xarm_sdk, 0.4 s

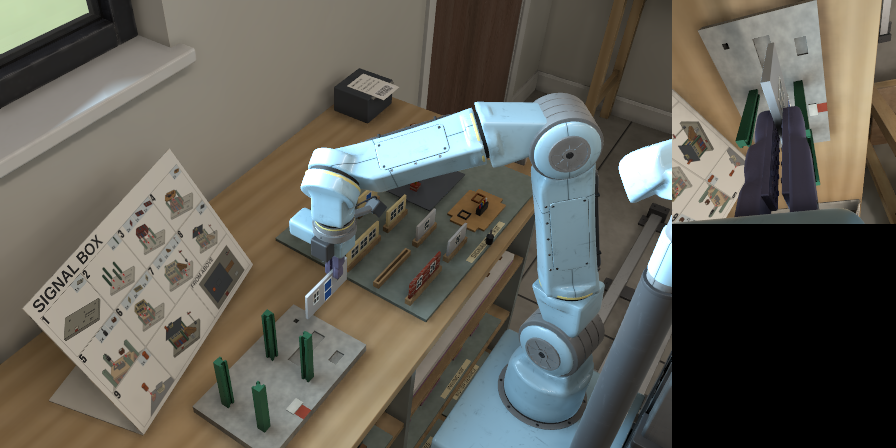R 399 207 214, 0 -1 -100, -100 1 0, 4. Base. Camera -74 863 1062, 43 -60 -68, -82 -58 0
arm.set_servo_cartesian([399.0, 206.8, 213.8, -179.8, -0.3, -90.3])
arm.set_gripper_position(43)
base.move(0.0, 0.0, 0.0)

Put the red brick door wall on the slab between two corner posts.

arm.set_servo_cartesian([395.1, 298.7, 232.2, -180.0, 0.0, -90.2])
arm.set_gripper_position(2)
